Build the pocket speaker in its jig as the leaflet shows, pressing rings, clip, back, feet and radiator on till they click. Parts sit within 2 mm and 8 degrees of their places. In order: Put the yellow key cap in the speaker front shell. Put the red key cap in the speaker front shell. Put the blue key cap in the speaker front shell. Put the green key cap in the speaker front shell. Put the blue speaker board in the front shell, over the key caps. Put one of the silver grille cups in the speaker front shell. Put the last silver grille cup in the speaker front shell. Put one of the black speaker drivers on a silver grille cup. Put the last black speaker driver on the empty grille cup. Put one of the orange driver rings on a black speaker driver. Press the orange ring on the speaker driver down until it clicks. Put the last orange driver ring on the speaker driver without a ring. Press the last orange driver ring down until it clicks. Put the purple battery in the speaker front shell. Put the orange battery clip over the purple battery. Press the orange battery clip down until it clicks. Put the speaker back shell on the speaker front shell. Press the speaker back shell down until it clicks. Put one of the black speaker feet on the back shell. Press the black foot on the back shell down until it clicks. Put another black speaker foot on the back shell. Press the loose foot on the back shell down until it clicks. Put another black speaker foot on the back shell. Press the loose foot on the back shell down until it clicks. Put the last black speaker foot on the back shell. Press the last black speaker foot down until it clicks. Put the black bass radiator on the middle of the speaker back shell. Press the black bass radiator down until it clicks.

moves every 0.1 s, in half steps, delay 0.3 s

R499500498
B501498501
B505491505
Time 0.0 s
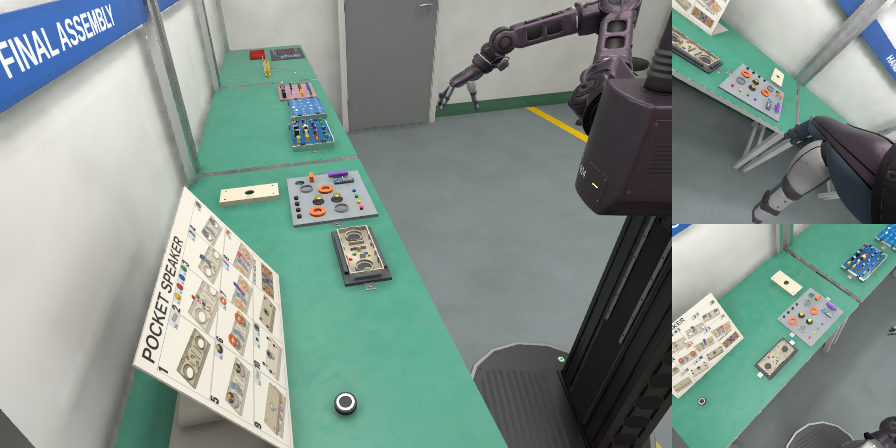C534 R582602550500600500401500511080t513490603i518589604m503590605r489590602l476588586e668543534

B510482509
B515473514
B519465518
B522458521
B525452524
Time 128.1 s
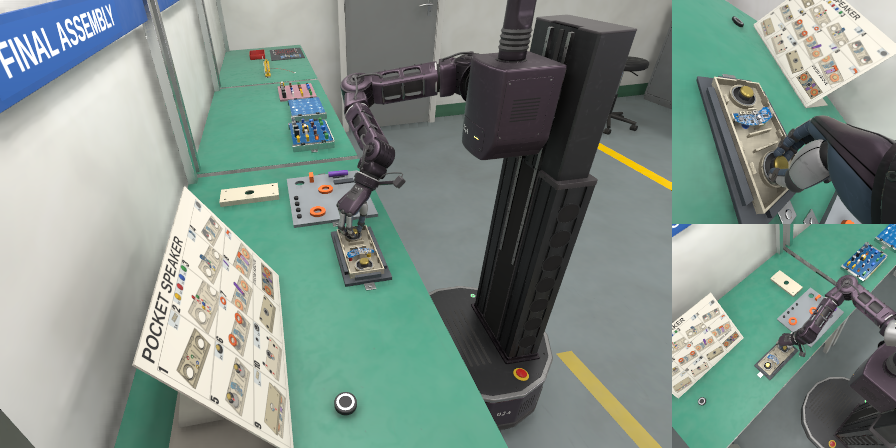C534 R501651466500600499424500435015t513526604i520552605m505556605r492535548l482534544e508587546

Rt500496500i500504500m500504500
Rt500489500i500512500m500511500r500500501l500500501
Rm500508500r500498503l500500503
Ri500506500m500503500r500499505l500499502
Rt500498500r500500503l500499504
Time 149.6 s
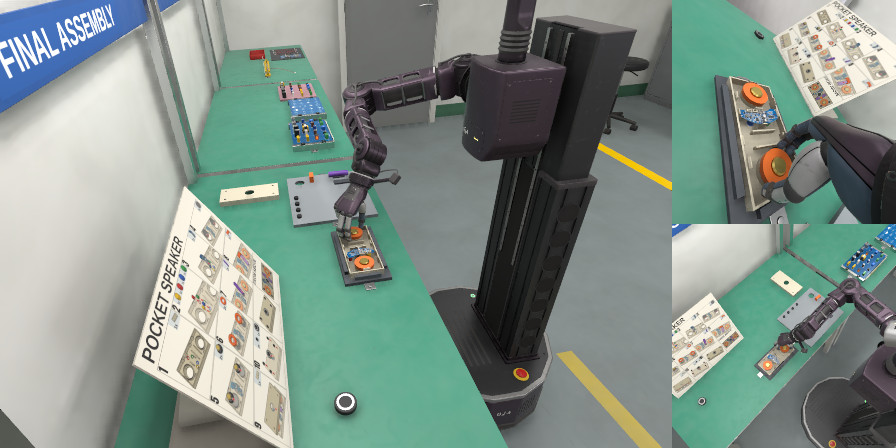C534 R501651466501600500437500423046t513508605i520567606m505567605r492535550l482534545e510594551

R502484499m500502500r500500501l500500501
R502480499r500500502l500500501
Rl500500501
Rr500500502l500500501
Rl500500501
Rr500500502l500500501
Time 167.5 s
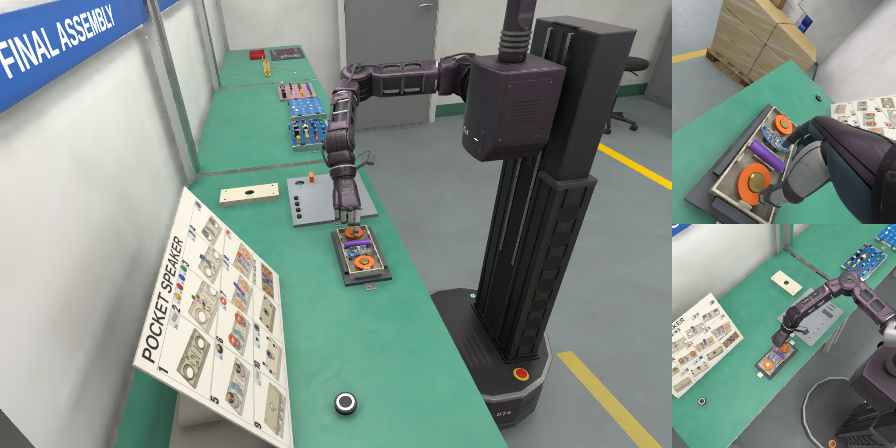C534 R498642467500600500513500401034t513507605i513571606m505537562r491534555l482533550e508579553

R462498605m500500501r500500501
R462498605500502500500t500503499i500496499m500500501r500500501l500500501
R464500604t500504499i500495499m500500498r500500498l500500498
R464500604t500501500i499500500m500499500r501500500l500501500
R464500604t500499500i500502500m500500501r500500501l500500501e532504551
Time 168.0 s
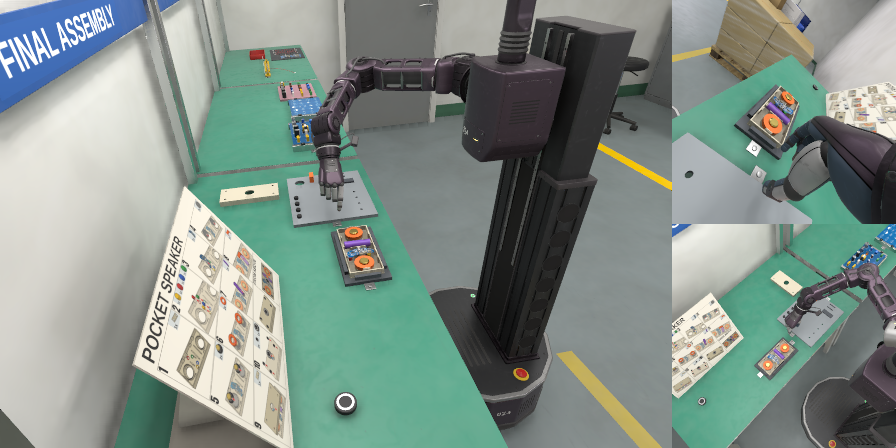C534 R489642494500600500512500401027t513512605i513566606m505537562r491534555l482533550e515581575

R464498604502502499500m500500501r500500501e529496544
R464500604t500499500i500501500
R462500605
R462502602
R464506601501502502500
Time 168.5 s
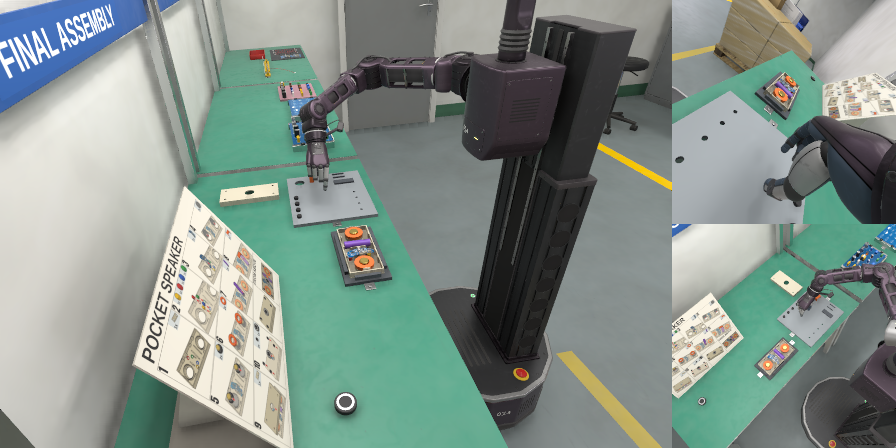C534 R479642521500600500510500401025t513513604i513566605m505537562r492534556l482533550e522583587

R469512587
R476518567
R486518538e496504495
R495510516
hold
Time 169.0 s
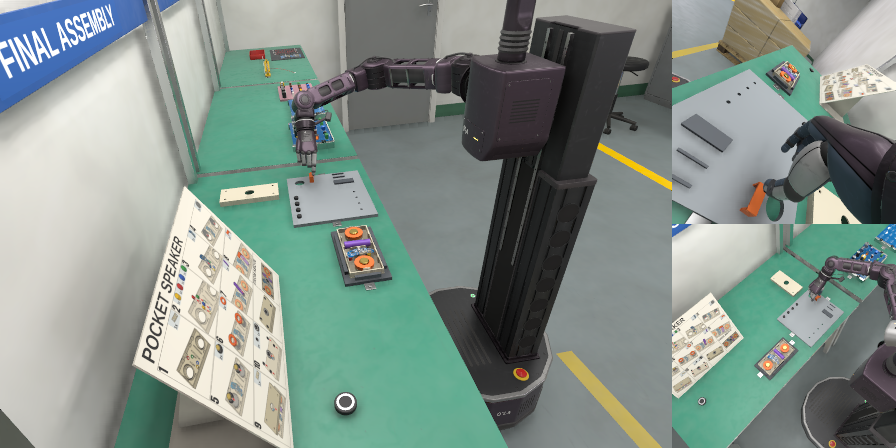C534 R470644546500600499509499400026t513513604i513566605m505537562r492534556l482533550e525586591

hold
hold
hold
R503508498
R504518499
R504522499500500497500
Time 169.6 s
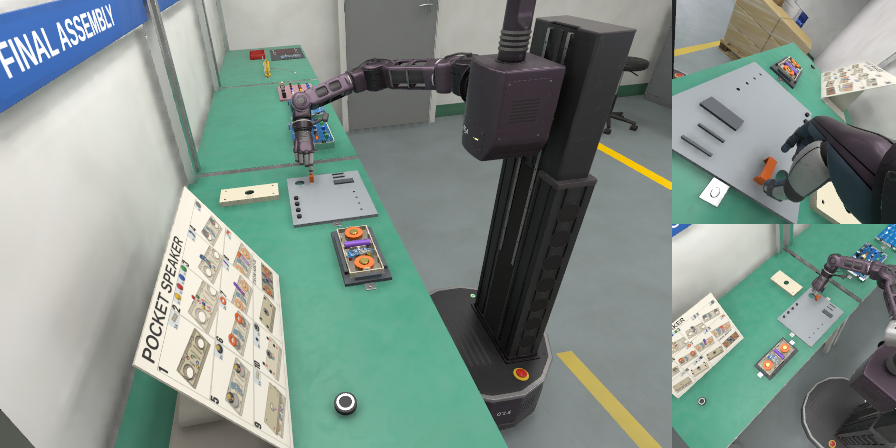C534 R469646549500600500509500400026t513513604i513566605m505537562r492534556l482533550e525586590

R502518499
R502514499
R502512499
hold
R502504499
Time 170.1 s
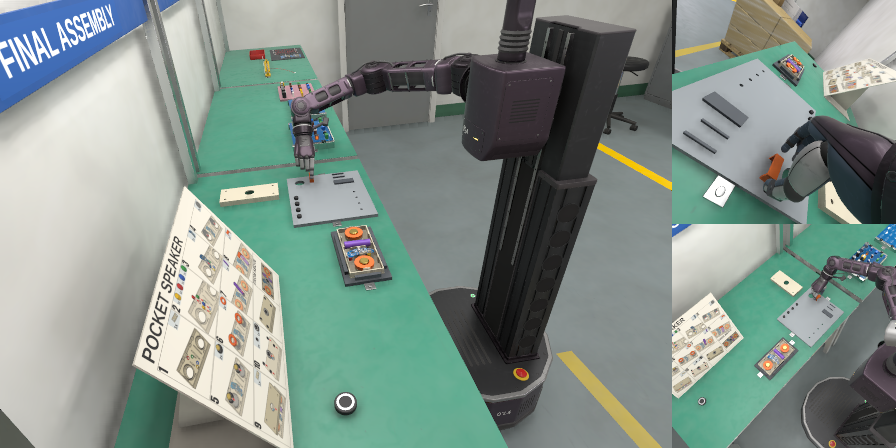C534 R469650549501600500509500400026t513513604i513566605m505537562r492534556l482533550e524588589

hold
hold
hold
Rt500505500i500495500
hold
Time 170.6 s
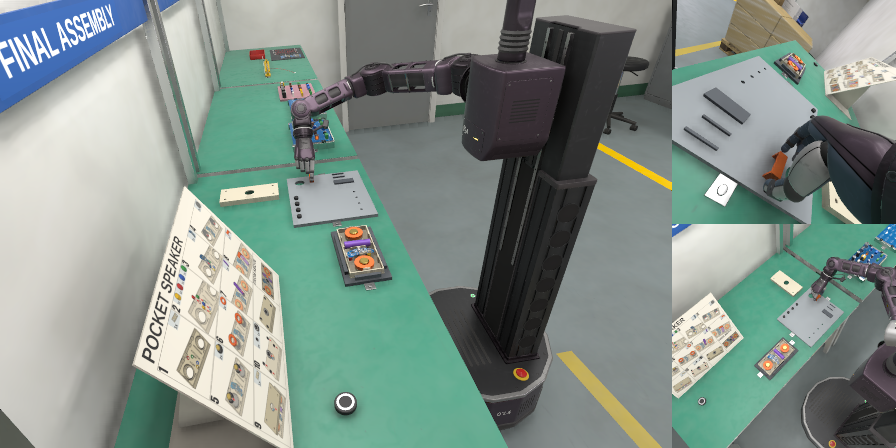C534 R469652549501600500509500400026t513513604i513566605m505537562r492534556l482533550e524589589

Rt500505500i500495500
Rt500504500i500495500
Rt500504500i500495500
Rt500499500i500499500
Rt500504499i500495499m500500499r500500499l500500499
Rt500507498i501493498m500500497r500500497l501500498
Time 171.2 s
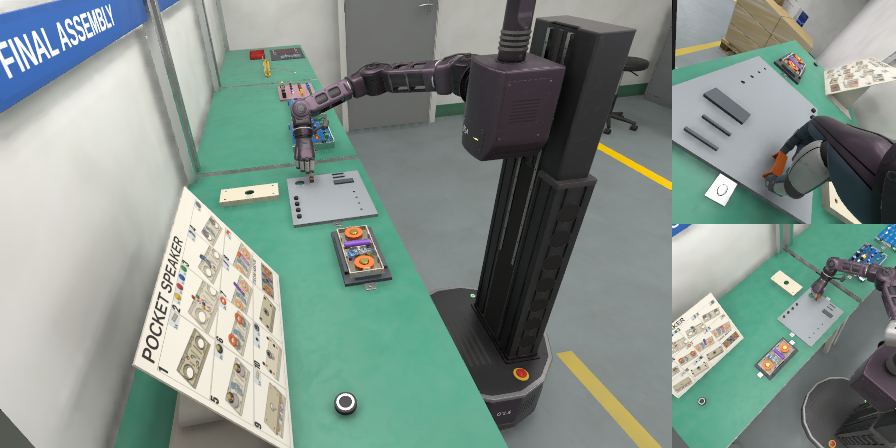C534 R469651549501600500509500400017t513518605i513560606m505537562r492534556l482533550e524589589

R503488498
R504472495t501508499i501493499m500500497r500500497l501500498
R510456480501498502500m500500497l500500498
R517446454r500500498l500500498
R528450428498498501500m500500497r500500498l500500498
R535464410e491478495
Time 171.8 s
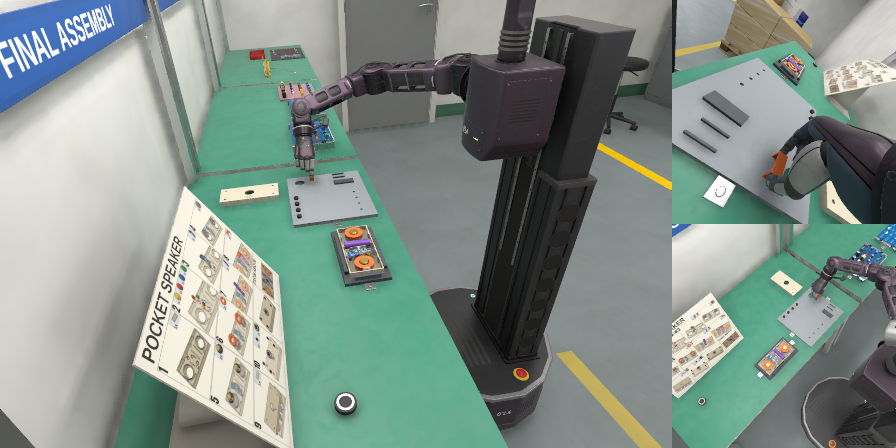C534 R469648549501600500509500400016t513519604i513559605m505537559r492533552l483533548e525587590

R537480401500498500500e486482485
R539490397500498500500t500507499i501492498m500501499r500501499l500501499e479488476
R539496397500496500500
R538500398
R539500397
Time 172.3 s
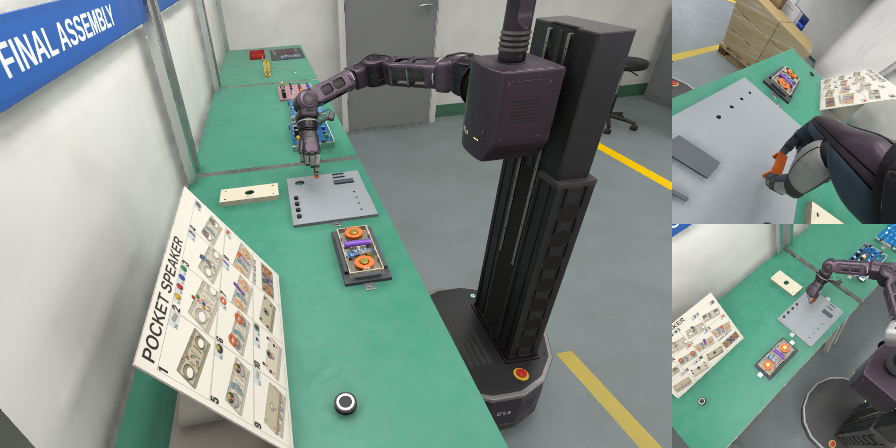C534 R476639529500600501511501401016t513519604i513559605m505537555r492533550l482533545e523582588

R539500397497498500500i501494499r500501499l500501499e472492454
R539498397
R539498397500498500500
R540500398500498500500
R539498397
